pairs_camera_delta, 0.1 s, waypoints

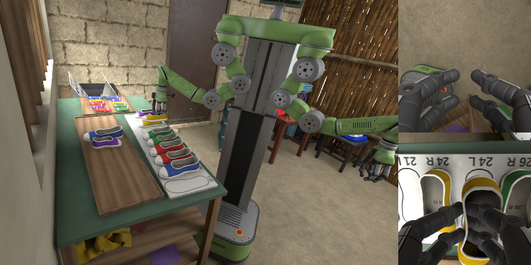R -251 -117 1330, -22 85 48, 49 53 -70, 0, tips 19 -6 146, 18 6 145, -18 6 146, -18 -6 145. L 735 192 944, -13 89 44, -10 43 -90, 12, tips 18 15 147, 18 -14 147, -18 -14 147, -18 14 147. Base. Camera 1420, 13 -89 -44

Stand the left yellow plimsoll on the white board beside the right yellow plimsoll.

R: position x=-1 y=+10 z=+5 thumb thumb_x=+0 thumb_y=+26 thumb_z=-16 index index_x=+0 index_y=-33 index_z=-24 middle middle_x=+0 middle_y=-37 middle_z=-25 ring ring_x=+0 ring_y=+34 ring_z=-23 | L: position x=+0 y=+0 z=+0 grip=+1 index index_x=+0 index_y=+0 index_z=+0 middle middle_x=+0 middle_y=+0 middle_z=+0 ring ring_x=+0 ring_y=+0 ring_z=+0 | base forward=-1 left=-1 turn_left=+0.0
